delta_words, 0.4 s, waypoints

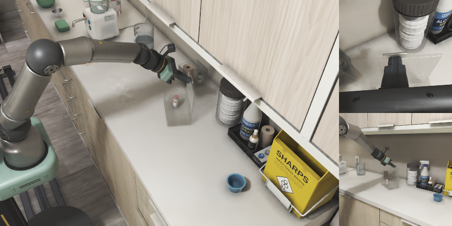R 73 846 1069, 80 59 9, 11 0 -99, 0. Base. Camera 1024, 0 69 72, 100 0 0

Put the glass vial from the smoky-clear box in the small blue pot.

R left 60 down 80 away 39 tipnear 2 tipleft 21 open 29 B500500500
